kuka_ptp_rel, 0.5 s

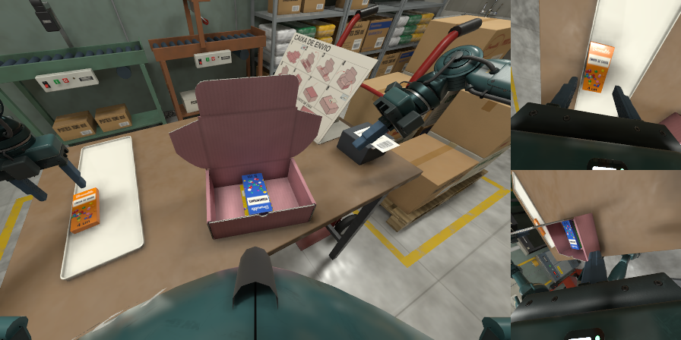R joints 102 60 -102 85 -44 80 -171, 478 -249 160, -11 63 -76, 15 -75 -64, 0. L joints 102 84 -101 105 -88 91 -129, 390 445 101, -1 0 -100, 50 -87 0, 65. Torso joints 320. Base. Head 0 46. Camera 110 0 449, 70 0 -72, 0 -100 0

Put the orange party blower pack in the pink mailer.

R: PTP_REL {A1 -0.18, A2 -0.04, A3 -0.07, A4 -0.02, A5 -0.04, A6 -0.18, A7 -0.14}
R: GRIP(0.5)
L: PTP_REL {A1 -0.88, A2 -0.72, A3 -5.72, A4 -0.47, A5 -1.53, A6 -6.37, A7 0.68}
SET_torso({t1 1.7})
